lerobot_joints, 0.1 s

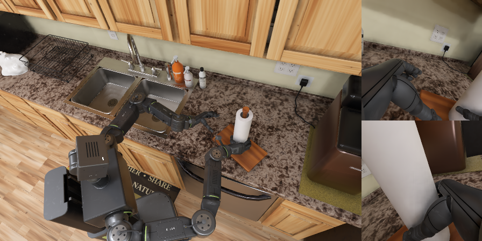R joints 82 17 -87 80 -164 55 -35, 710 36 82, 57 68 -47, 79 -62 6, 71, tips 14 -4 104, 18 81 106, 3 79 105, -10 80 102, -23 74 91. L joints 78 52 -76 117 21 -69 141, 622 154 121, 66 -56 -49, -67 -74 -5, 81, tips 13 11 103, 18 -88 105, 3 -90 105, -11 -91 102, -23 -88 86. Torso joints 650. Camera 356 -423 1076, 9 57 -82, 93 -34 -13
{"right_j1.pos": 82.0, "right_j2.pos": 17.3, "right_j3.pos": -86.7, "right_j4.pos": 80.3, "right_j5.pos": -163.8, "right_j6.pos": 54.8, "right_j7.pos": -34.8, "right_grip.pos": 88, "right_thumb_x.pos": 13.7, "right_thumb_y.pos": -3.5, "right_thumb_z.pos": 104.2, "right_index_x.pos": 18.3, "right_index_y.pos": 80.9, "right_index_z.pos": 105.7, "right_middle_x.pos": 3.5, "right_middle_y.pos": 78.9, "right_middle_z.pos": 105.4, "right_ring_x.pos": -10.4, "right_ring_y.pos": 79.8, "right_ring_z.pos": 101.9, "right_little_x.pos": -23.0, "right_little_y.pos": 74.1, "right_little_z.pos": 91.5, "left_j1.pos": 77.7, "left_j2.pos": 51.7, "left_j3.pos": -75.8, "left_j4.pos": 116.8, "left_j5.pos": 21.2, "left_j6.pos": -68.6, "left_j7.pos": 141.4, "left_grip.pos": 100, "left_thumb_x.pos": 12.6, "left_thumb_y.pos": 10.5, "left_thumb_z.pos": 103.1, "left_index_x.pos": 17.5, "left_index_y.pos": -87.9, "left_index_z.pos": 104.6, "left_middle_x.pos": 3.4, "left_middle_y.pos": -89.8, "left_middle_z.pos": 105.4, "left_ring_x.pos": -11.0, "left_ring_y.pos": -90.6, "left_ring_z.pos": 102.5, "left_little_x.pos": -23.4, "left_little_y.pos": -87.6, "left_little_z.pos": 85.9, "t1.pos": 650.3}

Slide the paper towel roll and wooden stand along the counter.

{"right_j1.pos": 82.0, "right_j2.pos": 17.3, "right_j3.pos": -86.7, "right_j4.pos": 80.3, "right_j5.pos": -163.8, "right_j6.pos": 54.8, "right_j7.pos": -34.8, "right_grip.pos": 100, "right_thumb_x.pos": 12.9, "right_thumb_y.pos": -11.5, "right_thumb_z.pos": 103.0, "right_index_x.pos": 18.2, "right_index_y.pos": 89.3, "right_index_z.pos": 104.5, "right_middle_x.pos": 3.5, "right_middle_y.pos": 89.8, "right_middle_z.pos": 105.3, "right_ring_x.pos": -10.3, "right_ring_y.pos": 88.7, "right_ring_z.pos": 101.9, "right_little_x.pos": -23.3, "right_little_y.pos": 85.9, "right_little_z.pos": 86.7, "left_j1.pos": 77.7, "left_j2.pos": 51.7, "left_j3.pos": -75.8, "left_j4.pos": 116.9, "left_j5.pos": 21.2, "left_j6.pos": -68.6, "left_j7.pos": 141.4, "left_grip.pos": 100, "left_thumb_x.pos": 12.6, "left_thumb_y.pos": 10.4, "left_thumb_z.pos": 103.2, "left_index_x.pos": 17.2, "left_index_y.pos": -89.2, "left_index_z.pos": 104.0, "left_middle_x.pos": 3.4, "left_middle_y.pos": -90.0, "left_middle_z.pos": 105.4, "left_ring_x.pos": -10.9, "left_ring_y.pos": -90.6, "left_ring_z.pos": 102.5, "left_little_x.pos": -23.3, "left_little_y.pos": -87.8, "left_little_z.pos": 86.0, "t1.pos": 650.3}
